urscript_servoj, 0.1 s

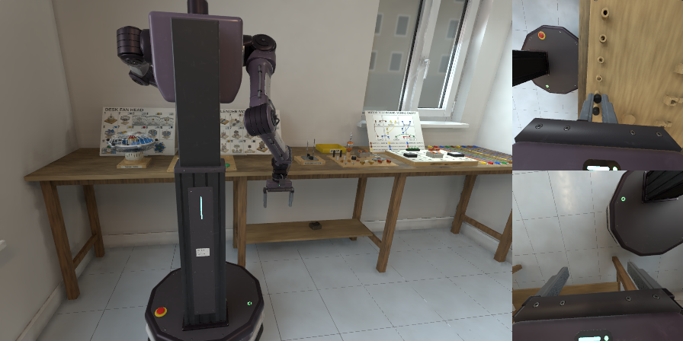R joints -45 -7 28 99 -25 -53 -5, 119 -337 641, 0 0 -100, 0 100 0, 110. L joints 76 12 -117 100 -63 -19 87, 324 15 799, 0 0 -100, 100 0 0, 14. Torso joints 791. Base. Camera -990 -48 1184, 94 -15 -31, -15 -99 3
servoj([-0.7790, -0.1284, 0.4873, 1.7300, -0.4297, -0.9308, -0.0879]) # right
rq_move(0) # right
servoj([1.3210, 0.2119, -2.0401, 1.7503, -1.0960, -0.3337, 1.5204]) # left
rq_move(223) # left
set_torso([0.791])
set_base([0.000, 0.000, 0.0000])

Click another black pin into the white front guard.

servoj([-0.7776, -0.1270, 0.4863, 1.7259, -0.4276, -0.9287, -0.0889]) # right
servoj([1.3599, 0.2156, -2.0286, 1.7914, -1.1210, -0.3108, 1.5566]) # left
rq_move(254) # left
set_torso([0.792])
set_base([0.000, 0.000, 0.0001])
